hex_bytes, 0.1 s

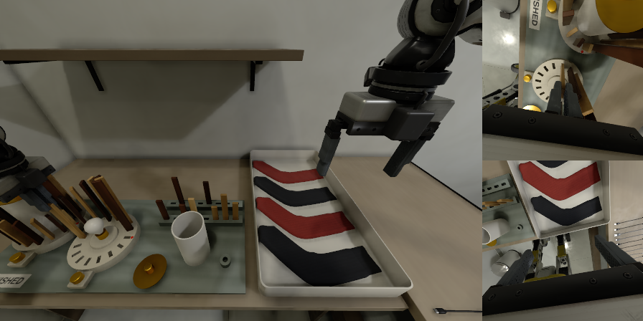R 203 173 221, 0 100 0, 100 0 -2, 110. L -520 345 282, 0 100 0, 0 0 100, 7. Base. Camera 548, 0 58 82, 100 0 0

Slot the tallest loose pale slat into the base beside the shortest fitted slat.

800800800800800800000800800834800800800FFF800800800
